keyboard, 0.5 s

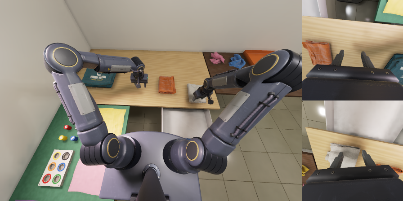R 362 683 403, 6 99 12, -97 9 -21, 60. L -77 612 477, 1 99 14, -100 0 4, 54. Base. Head 3 60. Camera 1545, 0 87 49, 100 0 0

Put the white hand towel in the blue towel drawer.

R> a4 f4 w75 k4 e10 l1 z3
